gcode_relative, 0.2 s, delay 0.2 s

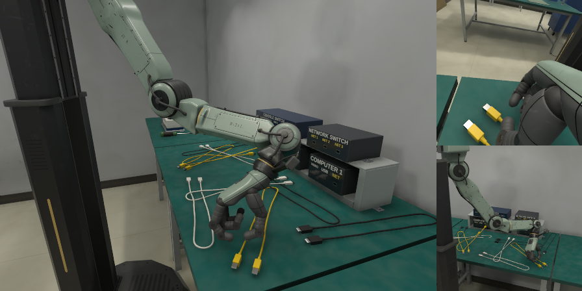R 431 -371 834, -1 -39 -92, -99 10 -3, 10, tips 22 36 129, 23 77 130, 8 52 89, -14 48 80. Base. Camera 358 -837 1211, 6 95 -30, 100 -7 -2

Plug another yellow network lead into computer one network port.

G91 G1 X-1.8 Y-10.0 Z-7.7 A-0.7 B-0.2 C1.7 S10.3
